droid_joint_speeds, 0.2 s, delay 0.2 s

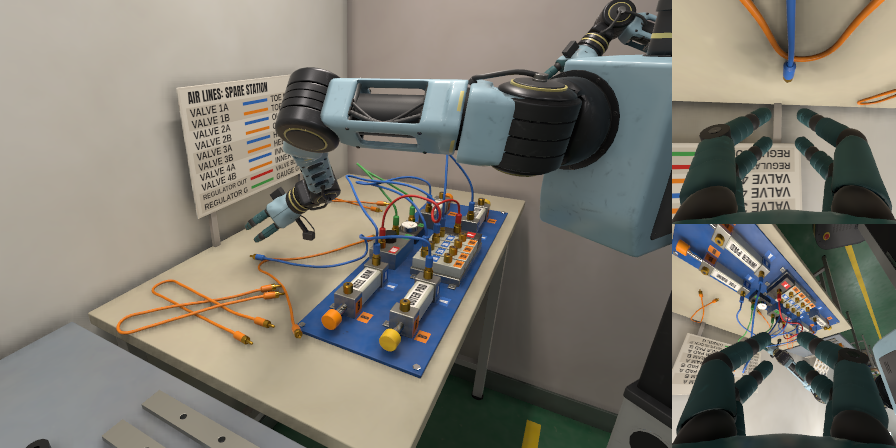R joints 84 84 -59 117 -51 83 49, 395 -231 364, 11 64 -76, -98 17 0, 26, tips 18 -21 131, 19 21 131, -19 21 131, -19 -21 131. L joints 97 45 -135 85 -146 54 -156, 635 412 86, 63 48 -62, -61 80 0, 26, tips 18 21 131, 19 -21 131, -19 -21 131, -19 21 131. Torso joints 772. Base. Camera -260 659 495, 82 -41 -40, -46 -89 -2

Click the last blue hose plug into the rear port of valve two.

[0.00, 0.00, 0.00, 0.00, 0.00, 0.00, 0.00, 0.76, 0.000, 0.000, 0.000, 0.000, 0.000, 0.000, 0.000, 0.000, 0.000, 0.000, 0.000, 0.000, 0.00, 0.00, 0.00, 0.00, 0.00, 0.00, 0.00, 0.77, 0.000, 0.000, 0.000, 0.000, 0.000, 0.000, 0.000, 0.000, 0.000, 0.000, 0.000, 0.000, 0.000, 0.000, 0.000, 0.00]
